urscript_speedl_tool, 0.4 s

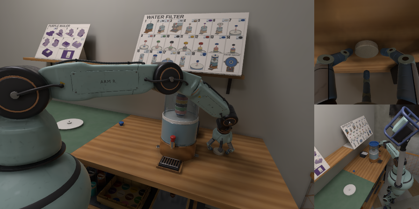R 355 454 784, 18 87 47, -64 -26 73, 75, tips 0 -45 147, 39 23 147, -39 23 147. Base. Camera 484, 2 29 96, 100 -5 0

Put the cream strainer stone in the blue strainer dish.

speedl(in_tool([0.004, -0.002, 0.007, 0.00, 0.01, -0.01]), a=5)
rq_move(127)
set_thumb([0.000, -0.005, 0.001])
set_index([0.007, 0.005, 0.003])
set_middle([-0.007, 0.005, 0.003])
set_base([0.000, 0.000, 0.000])
